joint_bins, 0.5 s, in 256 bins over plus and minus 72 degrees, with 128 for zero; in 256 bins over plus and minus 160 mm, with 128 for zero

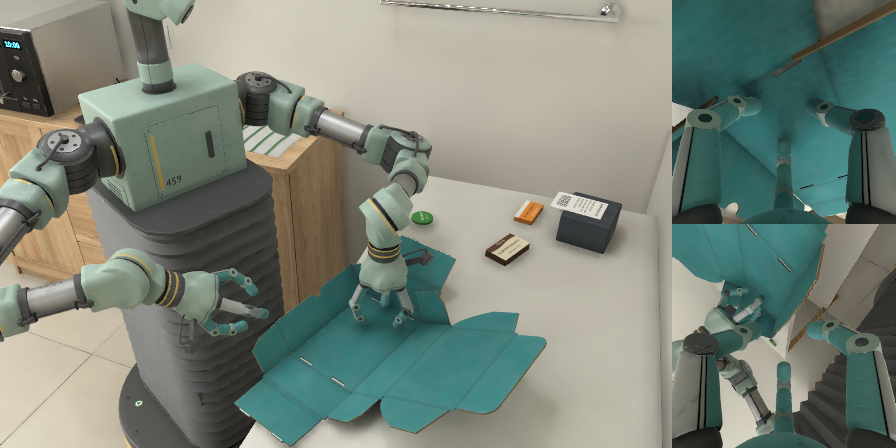R joints 70 59 -78 130 -109 46 44, 421 -82 111, 22 77 -60, -93 -2 -37, 56, tips 0 -36 147, 31 18 147, -31 18 146. L joints 74 31 -75 94 -144 120 28, 524 152 24, 0 0 -100, 99 15 0, 56, tips 0 35 146, 31 -18 146, -31 -18 146. Torso joints 252. Base. Camera 1152 -484 848, -64 53 -56, 65 76 -3

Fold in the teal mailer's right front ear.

128 128 128 127 129 128 127 101 128 128 128 128 128 128 128 128 128 126 128 126 126 129 124 129 100 128 128 128 128 128 128 128 128 128 128 128 128 128
